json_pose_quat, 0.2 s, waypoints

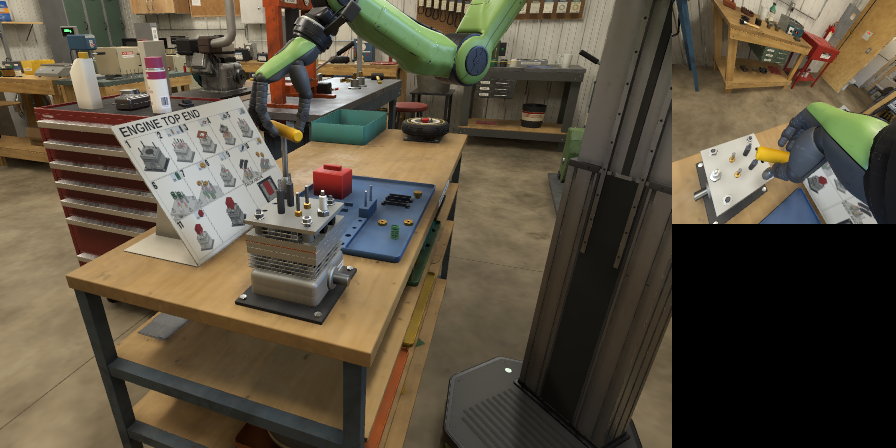R 638 -157 1098, -1 11 -99, 98 -17 -3, 27, tips 15 25 124, 21 67 125, 4 68 125, -13 70 122. Base. Camera 867 502 1240, -40 -82 -42, -90 44 -1
{"arm": {"position": [0.638, -0.157, 1.098], "rotation": [0.048, -0.766, -0.641, -0.032], "gripper": 0.027, "thumb": [0.015, 0.025, 0.124], "index": [0.021, 0.067, 0.125], "middle": [0.004, 0.068, 0.125], "ring": [-0.013, 0.070, 0.122]}, "base": [0.000, 0.000, 0.000]}

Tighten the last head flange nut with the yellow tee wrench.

{"arm": {"position": [0.636, -0.155, 1.097], "rotation": [0.025, -0.724, -0.690, 0.004], "thumb": [0.014, 0.025, 0.124], "index": [0.021, 0.066, 0.125], "ring": [-0.013, 0.068, 0.122]}, "base": [0.000, 0.000, 0.001]}
